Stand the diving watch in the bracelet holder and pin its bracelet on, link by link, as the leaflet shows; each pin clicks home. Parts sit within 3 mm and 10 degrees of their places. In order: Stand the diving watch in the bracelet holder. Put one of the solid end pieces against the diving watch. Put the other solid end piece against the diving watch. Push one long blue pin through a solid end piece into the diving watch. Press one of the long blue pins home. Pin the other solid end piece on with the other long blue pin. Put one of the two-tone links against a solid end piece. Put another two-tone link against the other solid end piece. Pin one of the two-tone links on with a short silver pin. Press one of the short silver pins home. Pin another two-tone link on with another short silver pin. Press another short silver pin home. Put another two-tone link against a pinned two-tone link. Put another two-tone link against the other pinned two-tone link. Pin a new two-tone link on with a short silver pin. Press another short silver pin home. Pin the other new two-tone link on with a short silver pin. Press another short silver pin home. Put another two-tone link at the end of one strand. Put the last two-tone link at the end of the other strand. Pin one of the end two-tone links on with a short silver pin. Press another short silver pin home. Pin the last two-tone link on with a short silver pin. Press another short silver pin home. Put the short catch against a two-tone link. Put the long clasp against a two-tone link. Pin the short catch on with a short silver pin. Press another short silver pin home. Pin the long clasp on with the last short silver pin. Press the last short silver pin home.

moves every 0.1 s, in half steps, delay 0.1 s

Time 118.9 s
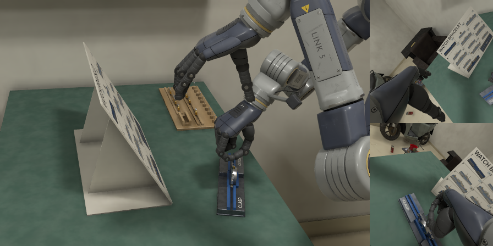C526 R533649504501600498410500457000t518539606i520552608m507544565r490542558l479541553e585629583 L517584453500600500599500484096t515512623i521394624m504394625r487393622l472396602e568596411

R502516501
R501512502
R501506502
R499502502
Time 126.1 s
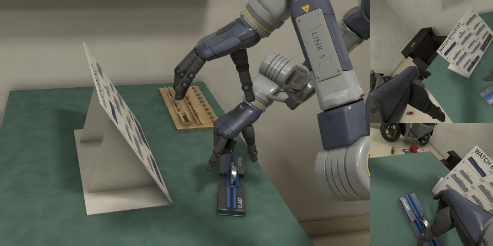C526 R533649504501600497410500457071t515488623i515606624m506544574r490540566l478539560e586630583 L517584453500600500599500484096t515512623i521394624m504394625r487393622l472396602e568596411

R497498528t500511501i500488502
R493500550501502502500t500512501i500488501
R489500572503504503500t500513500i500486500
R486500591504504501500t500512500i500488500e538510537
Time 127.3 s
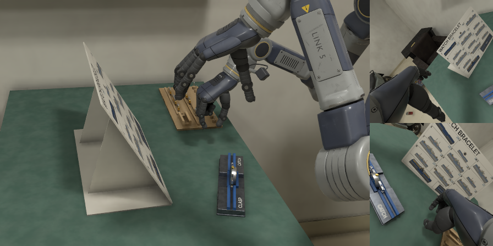C526 R523649558498600503407499464013t515526625i515564625m506543574r490540566l478539560e607634599 L517585453500600500599500484096t515512623i521394624m504394625r487393622l472396602e568596411

R481500609506506502500t500505498i501492498m500500498r500500498l501500499e512488526
R481500609504504501500t500500499i500499500m500501500r500499500l501500500e509486529
R479500608504504501500t500506499i500496499m500500499r500500499l501500499
R479498608506506502500t501509498i501494498m500500497r500500497l500500498
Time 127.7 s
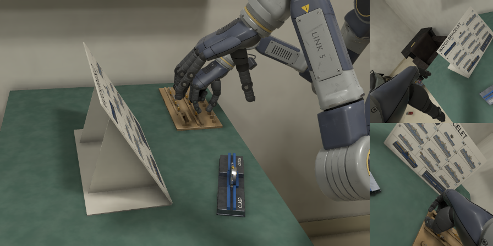C526 R518649582497600507405500468007t515530623i516560625m506544573r490540565l479539559e611632605 L517584453500600500599500484096t515512623i521394624m504394625r487393622l472396602e568596411

R482498607506506502500t501511498i502491497r500500497l501500497
R482500607504506501500i501493498m500500497r500500497
R481500609504504501500t499494502i499507502m500500503r500500503l500500502
R482498607505504503500t499492503i498510503m500499503r500500502e492472537
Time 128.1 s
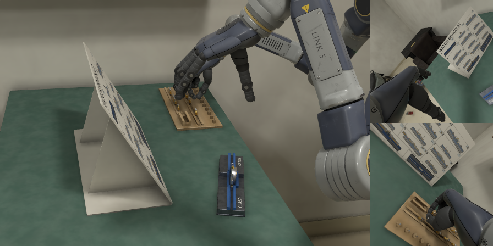C526 R513649605497599510404500472000t516539622i517553622m506544570r490540562l479539556e611628611 L517584453500600500599500484096t515512623i521394624m504394625r487393622l472396602e568596411

R482498607505506503500r500500502
R482500607506506502500m500500502r500500501
R480500604504504501500
R481500603504504501500
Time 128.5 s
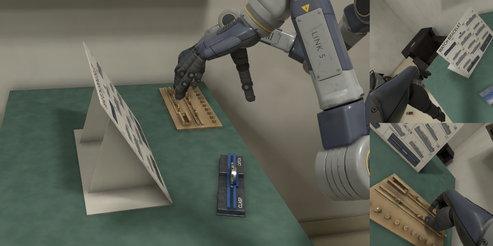C526 R508650632497599514403500475006t515531625i515562625m506543574r490540565l479539559e607620620 L517584453500600500599500484096t515512623i521394624m504394625r487393622l472396602e568596411

R483502597506504502500
R488510576506504502500
R492516552
R497520526501502502500
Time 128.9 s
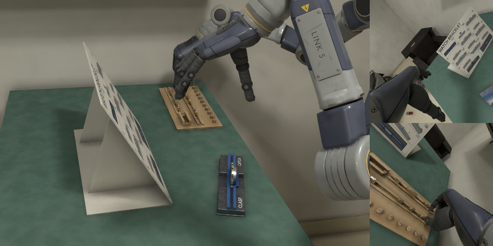C526 R505651648497599516403501478006t515531625i515562625m506543575r490540566l479539559e603615623 L517584453500600500599500484096t515512623i521394624m504394625r487393622l472396602e568596411

R500520508
hold
R502502499
hold
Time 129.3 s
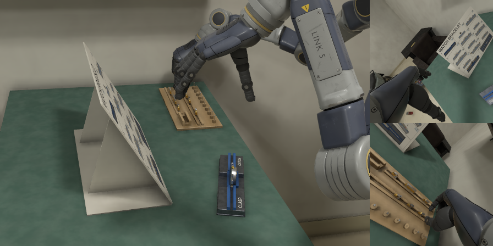C526 R504655650496599517402500478006t515531625i515562625m506543575r490540566l479539559e602615623 L517584453500600500599500484096t515512623i521394624m504394625r487393622l472396602e568596410

hold
hold
hold
R501498498
R501498496
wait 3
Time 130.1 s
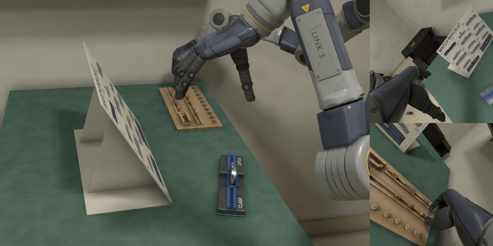C526 R504655650496598517402500478006t515531625i515562625m506543575r490540566l479539559e603616623 L517584453500600500599500484096t515512623i521394624m504394625r487393622l472396602e568596411

R502506501e499494504
R502514501
R502522501
R502526499
